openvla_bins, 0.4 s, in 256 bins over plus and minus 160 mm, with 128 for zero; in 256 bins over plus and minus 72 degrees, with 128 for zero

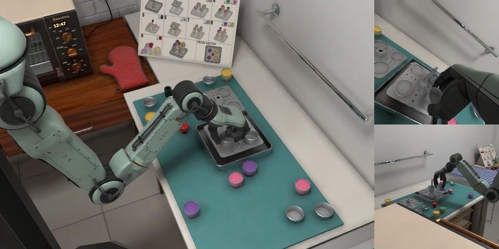R 127 41 1287, 5 69 72, 96 -24 16, 39, tips 19 26 149, 31 85 150, 8 84 149, -13 52 67. Camera 1866, -6 -69 -72

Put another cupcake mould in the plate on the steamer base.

129 140 141 128 128 128 54 128 128 128 128 128 128 128 128 128 128 128 128
